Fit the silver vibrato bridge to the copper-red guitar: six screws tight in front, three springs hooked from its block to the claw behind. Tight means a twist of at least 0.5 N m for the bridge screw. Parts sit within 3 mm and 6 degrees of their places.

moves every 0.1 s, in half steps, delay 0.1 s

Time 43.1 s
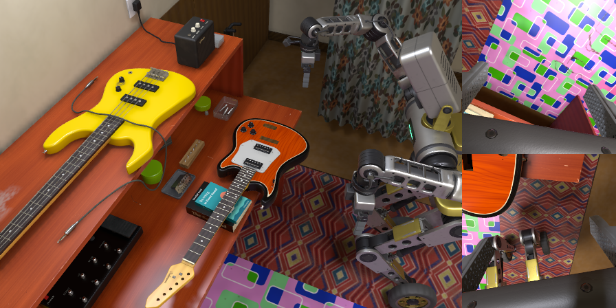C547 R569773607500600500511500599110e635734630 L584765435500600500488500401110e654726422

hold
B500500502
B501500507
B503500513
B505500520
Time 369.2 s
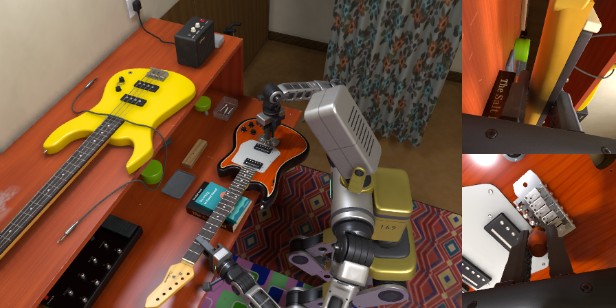C547 R533820571497600495585505553017e600785598 L467821452432501573503400505022e555824361

R497504500497624492500
R499504501497624494500
R499504501498624493500
R499504501498624493500
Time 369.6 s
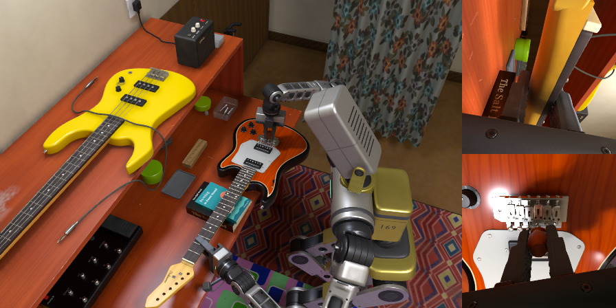C547 R533820571497600495597502477017e600785598 L467821452432502573503400505022e555824361

R499504501498624493500
R499504501498624493500
R500504503497624492500
R500504503497624492500
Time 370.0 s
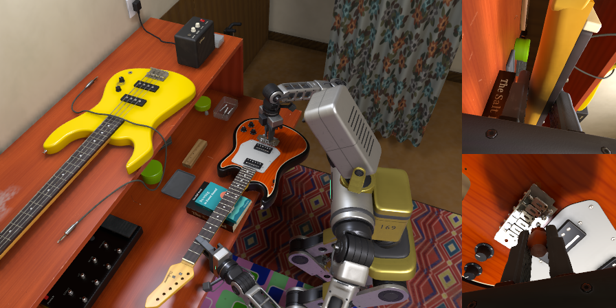C547 R533821570497600495543497410017e599785598 L467821452432502573503400505022e555824361

R501504501497624492500
R501504501497624492500
R501504501497624492500
R501504501497624492500
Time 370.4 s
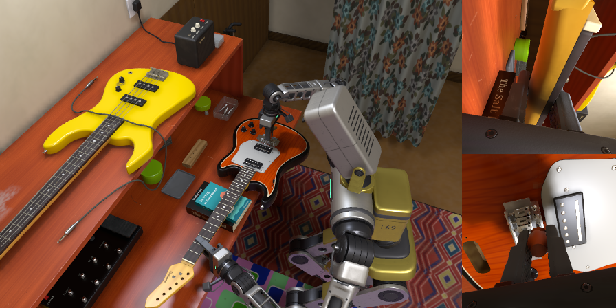C547 R533821570496600495446494416017e600784598 L467821452432501573503400505022e555824361

R501504501497622492500
R501504501497622492500
R501504501497624492500
R500504500495624493500
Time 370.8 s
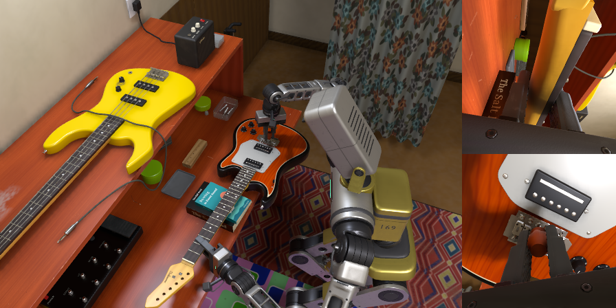C547 R533821571496600496401496489017e600784598 L467821452432501573503400505022e555824361

R500504500495624493500
R501504499495614493500
R501504499497572494500
R500504500498530496500
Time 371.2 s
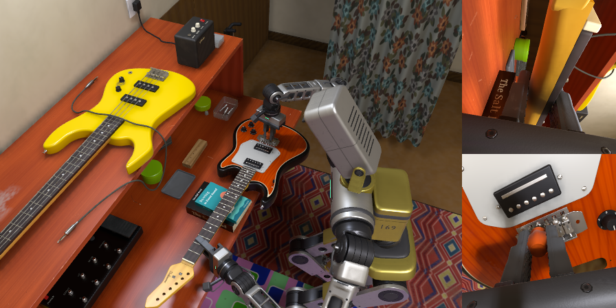C547 R533821571496600495428501569017e600784598 L467821452432501573503400505022e555824361

hold
hold
R501500499501452501500
R501496499502402504500
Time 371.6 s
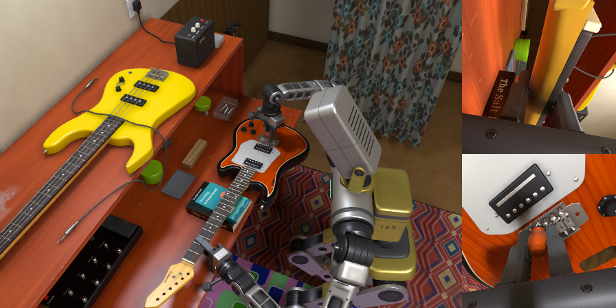C547 R533821571497600495437502577017e600784598 L467821452432502573503400505022e555824361

R500496500503382506500
R499498501503382506500
R500500500503382506500
R500500500503382506500
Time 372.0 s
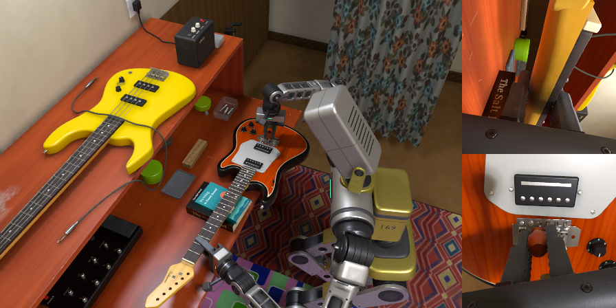C547 R533820571497600495400498508017e599785598 L467821452432501573503400505022e555824361

R499500499503382506500
R499500499503382506500
R499500501503382508500
R500500500502380507500
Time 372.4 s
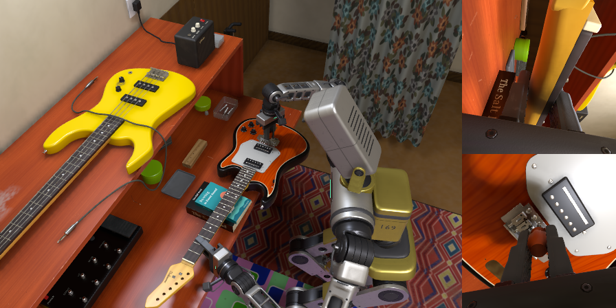C547 R533820571498600495424495436017e599785598 L467821452432501573503400505022e555824361

R500500500503380506500
R499500499503382506500
R500500500503382506500
R499500501503382506500
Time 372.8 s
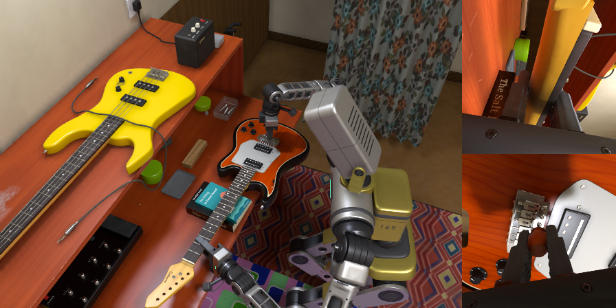C547 R533820571497600495514495401017e599785598 L467821452432501573503400505022e555824361

R499500501503382506500
R499500499503380506500
R499500499503380506500
R500500500503382506500
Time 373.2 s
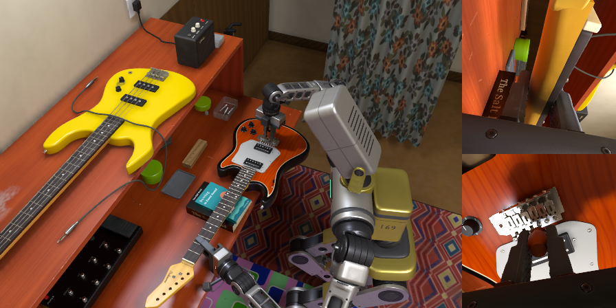C547 R533820571497600495586500449017e599785598 L467821452432501573503400505022e555824361

R500500500503382506500
R500500500503380506500
R500500500503380506500
R500500500503382506500
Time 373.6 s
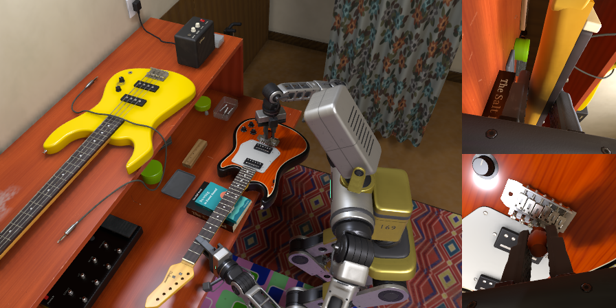C547 R533820571497600496597504525017e599786598 L467821452432501573503400505022e555824361

R499500499503382506500
R499502499503382506500
R500504500503382506500
R500506500502398504500
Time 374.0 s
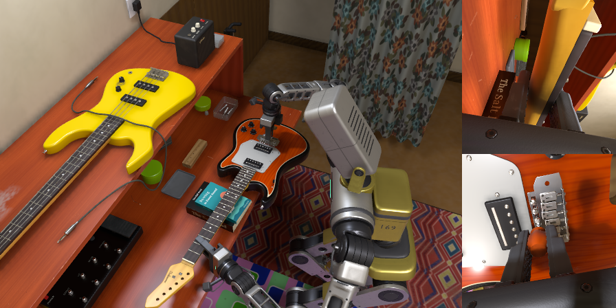C547 R533820571497600495531505595017e599786598 L467821452432501573503400505022e555824361

R500506500500478500500
R500506500498566496500
R500506500497610494500
R500506500498620493500
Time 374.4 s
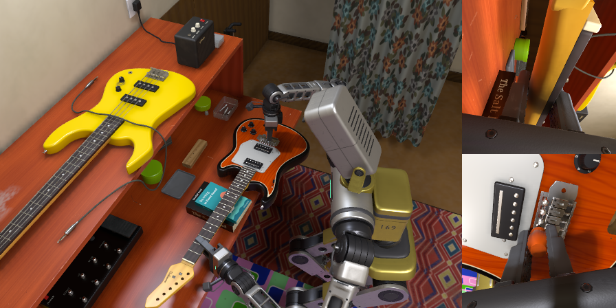C547 R533821571497600495511505599017e599785598 L467821452432501573503400505022e555824361

R500506500498622493500
R500506500498622493500
R500506500498622493500
R500506500498622493500
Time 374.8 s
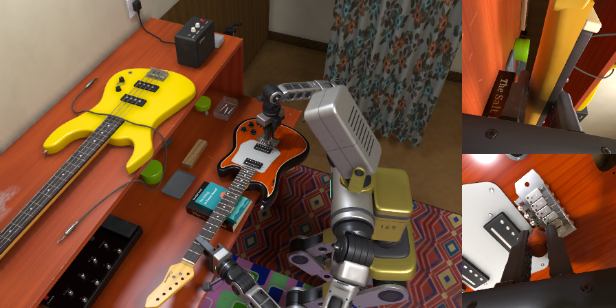C547 R533821570497600495576506564017e600785598 L467821452432501573503400505022e555824361

R500506500498622493500
R500506500497622492500
R500506500497622492500
R500506500498622493500
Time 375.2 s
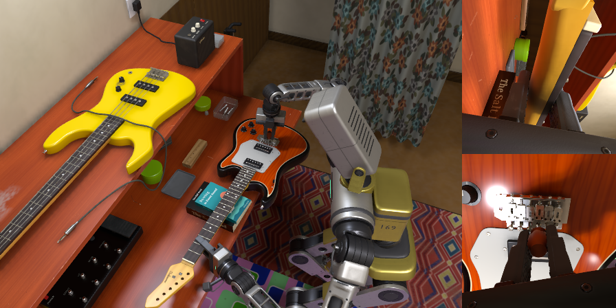C547 R533821570497600495596502472017e600784598 L467821452432501573503400505022e555824361

R500506500498622493500
R500506500497622492500
R500506500497622492500
R500506500497622492500
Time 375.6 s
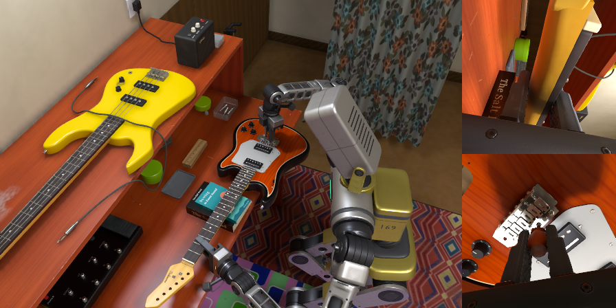C547 R533821570496600495540497408017e600784598 L467821452432502573503400505022e555824361

R500506500497622492500
R500506500497622492500
R500506500497622492500
R500506500495622493500
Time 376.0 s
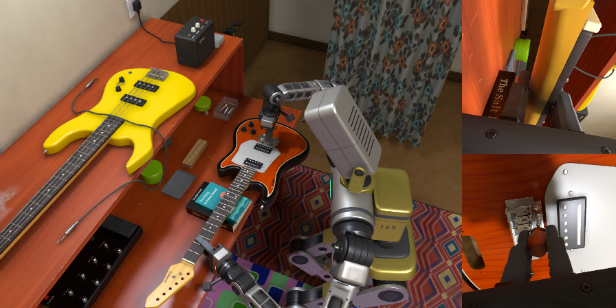C547 R533821571496600495455494411017e600784598 L467821452432502573503400505022e555824361

R500506500495622493500
R500506500497622492500
R500506500495622493500
R500506500495616493500
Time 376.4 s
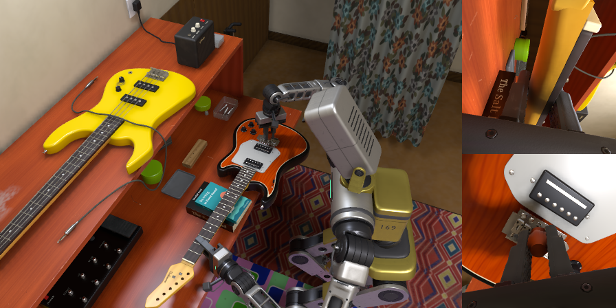C547 R533821571497600496403496477017e600784598 L467821452432501573503400505022e555824361

R500506500497592494500
R500506500498568496500
R500504500498554496500
R500504500497548497500
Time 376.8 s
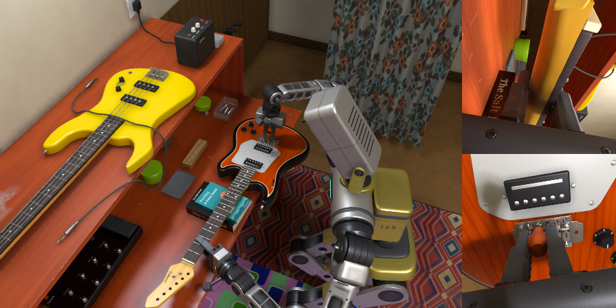C547 R533821571497600496409499542017e600784598 L467821452432501573503400505022e555824361

R500504500499532499500
hold
hold
R500506500499516499500
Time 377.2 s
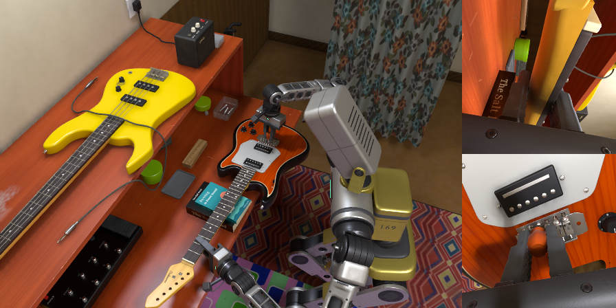C547 R533821571497600495420500560017e600783598 L467821452432501573503400505022e555824361

R500506500500524497500
R500506500500528497500
R500506500499526499500
R500506500499518499500
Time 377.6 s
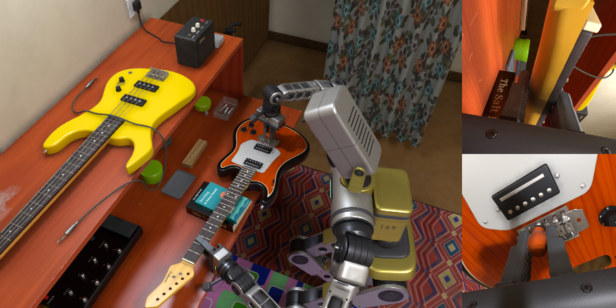C547 R533821571497600495428501569017e600784598 L467821452432501573503400505022e555824361

hold
hold
R500500500501456501500
R500496500503406503500
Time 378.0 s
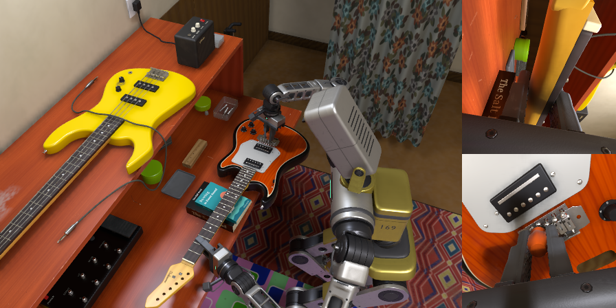C547 R533821571497600495432501573017e600783598 L467821452432501573503400505022e555824361

R500494500503384506500
R499498501503382506500
R499500501503382506500
R499500499503384506500
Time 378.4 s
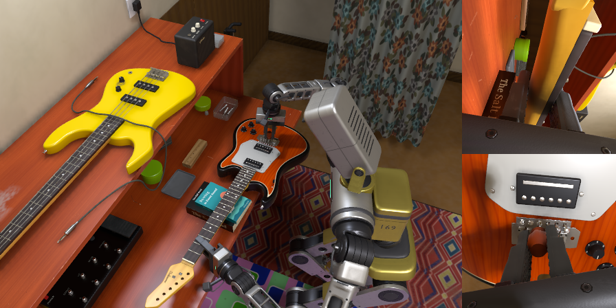C547 R533820571497600495400497504017e600784598 L467821452432501573503400505022e555824361

R500500500503384506500
R500500500503382506500
R500500500503382506500
R499500499503382506500
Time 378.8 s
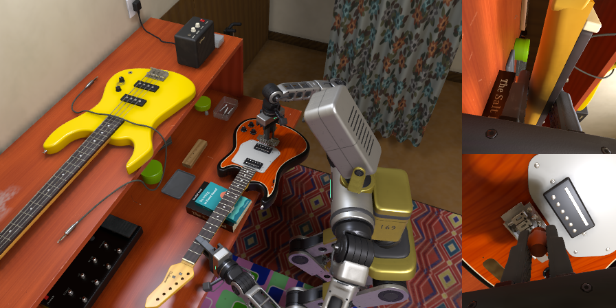C547 R533820571497600495434495425017e599785598 L467821452432501573503400505022e555824361

R499500499503382506500
R500500500503382506500e503506500
R500500500503382506500
R499502499503382506500
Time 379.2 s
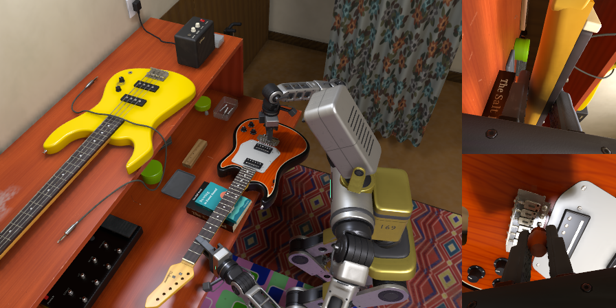C547 R533820571497600496517496402017e599785598 L467821452432501573503400505022e555824361

R499500499503382506500
R500500500503382506500
R500500500503384506500
R500500500502384504500
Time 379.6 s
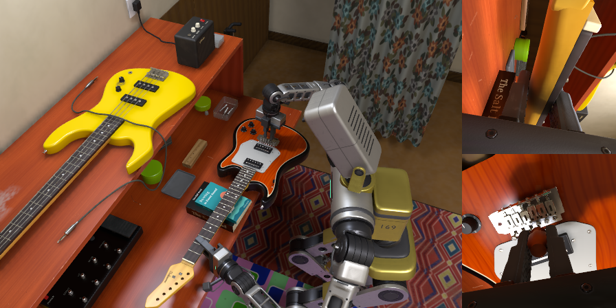C547 R533820571497600496581500442017e599786598 L467821452432501573503400505022e555824361

R500500500502382504500
R500500500503382506500
R500500500503382506500
R500500500503382506500
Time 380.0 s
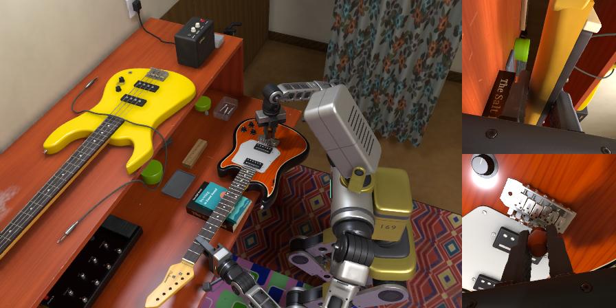C547 R533820571497600495596504526017e599786598 L467821452432501573503400505022e555824361

R499500501503382506500
R500500500503382506500
R499504499503382506500
R499506499503396506500
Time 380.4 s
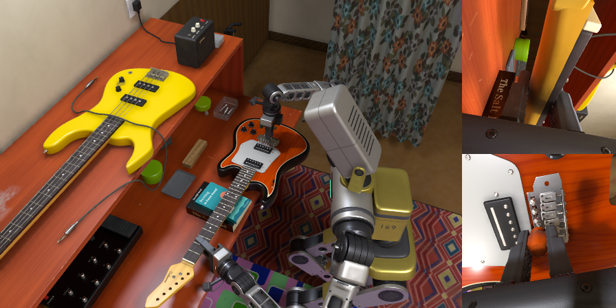C547 R533820571497600495540505591017e599786598 L467821452432501573503400505022e555824361

R500508500501462501500
R500506500499528499500
R500506500498554496500
R500504500498554496500
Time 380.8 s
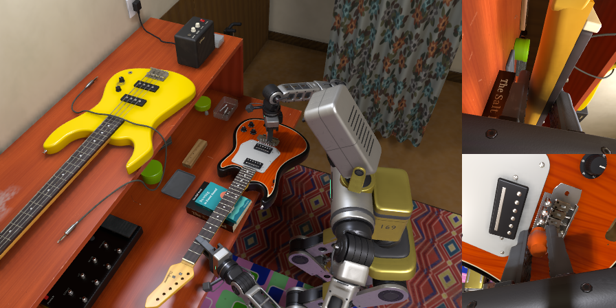C547 R533821571497600495497505600017e600785598 L467821452432501573503400505022e555824361

R500504500498554496500
R500504500499550499500
R499504501499534499500
hold
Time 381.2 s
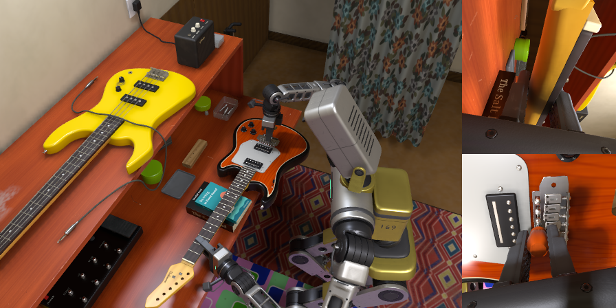C547 R533821570497600496531505595020e600785598 L467821452432501573503400505022e555824361

R499504501
hold
hold
R499498501
R499492501499504499500
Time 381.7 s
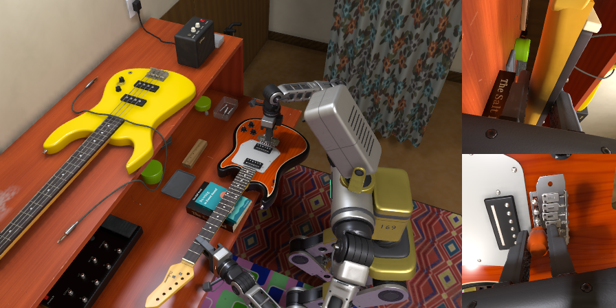C547 R533821570497600496535505593019e600785598 L467821452432502573503400505022e555824361

R500484500500486500500
R500480500501468501500
R499482501501462501500e496500502
R496486504501460501500
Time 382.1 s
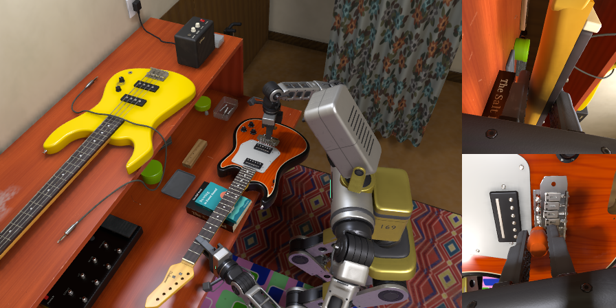C547 R533818571497600495522505597019e598787598 L467821452432501573503400505022e555824361

R493492505501460501500
R489498503501460501500e492502500
R490502505501460501500
R490502505500464503500
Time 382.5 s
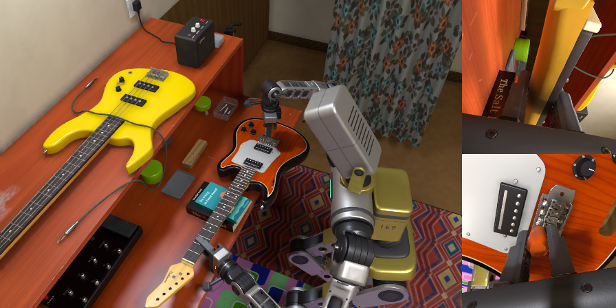C547 R532816571497600495495505600019e596787598 L467821452432501573503400505022e555824361

R496502502501478501500
hold
R500500500500498500500
hold
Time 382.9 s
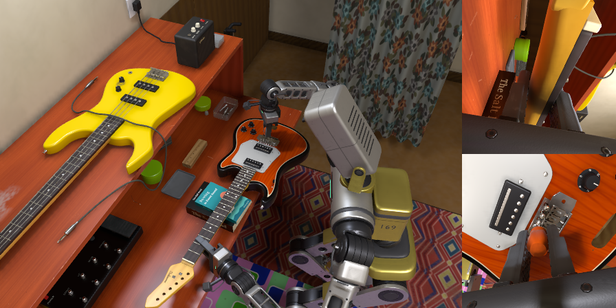C547 R531817572497600496478504597019e595787597 L467821452432501573503400505022e555824361

hold
hold
R499502499500504500500
R499504499499506499500
R500506500
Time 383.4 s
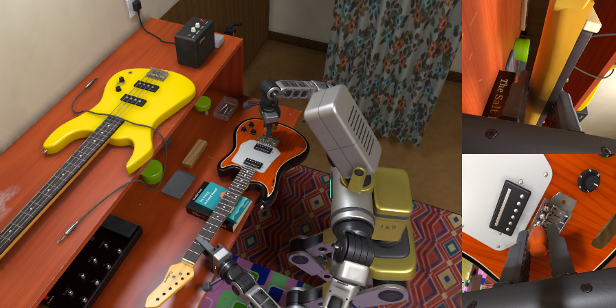C547 R530817572497600495478504597019e595787598 L467821452432501573503400505022e555824361

R500508500500510500500
R500508500500550497500
R499508499497594494500
R499508499498618493500
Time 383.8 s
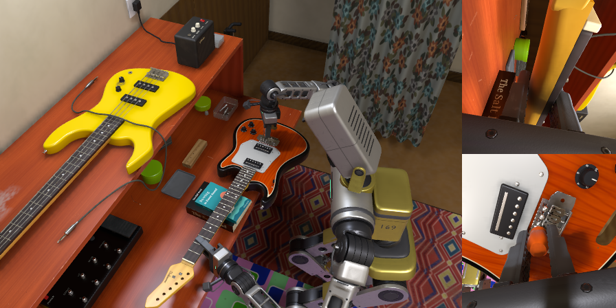C547 R530818572497600495487505599019e596787598 L467821452432501573503400505022e555824361

R499508499498624493500
R499508499497624494500
R499508499498622493500
R497508500497622492500
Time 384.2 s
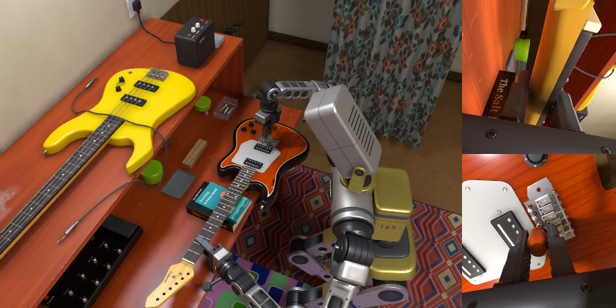C547 R530818572497600495573506568019e596787598 L467821452432501573503400505022e555824361

R497508500497624492500
R500508500498624493500
R500508500498624493500
R500508500497622492500
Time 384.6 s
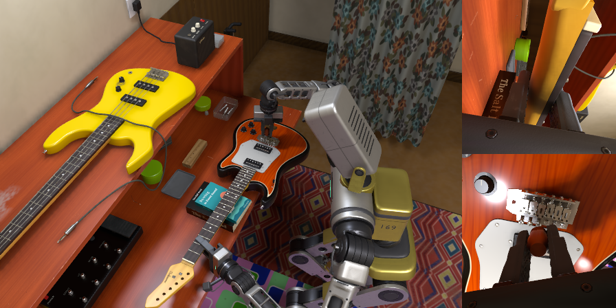C547 R530818572497600495599502485019e596786598 L467821452432502573503400505022e555824361

R499508501497622492500
R500508500497624492500
R500508500497624492500
R500508500497622492500
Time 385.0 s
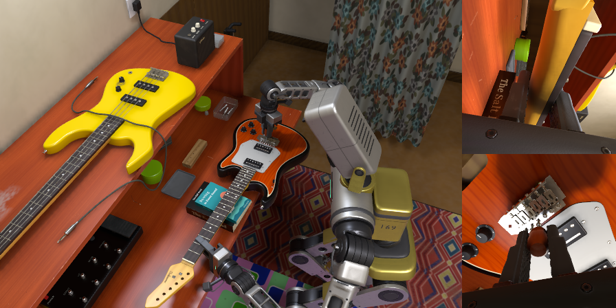C547 R530818572496600495550497414019e597786598 L467821452432502573503400505022e555824361

R500508500497622492500
R500508500497624492500
R500508500495624490500
R500508500495624490500
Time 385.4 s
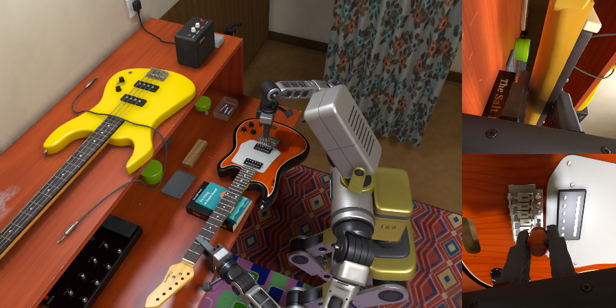C547 R530818572496600495464494407019e597786598 L467821452432502573503400505022e555824361

R500508500497622492500
R500508500497622492500
R500508500495624493500
R500508500495624493500
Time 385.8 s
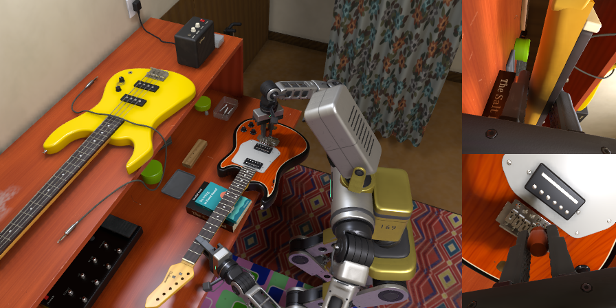C547 R530818572497600496405495470019e596786598 L467821452432502573503400505022e555824361

R500508500495622493500
R500508500495622493500
R500508500495616493500
R500508500497574494500
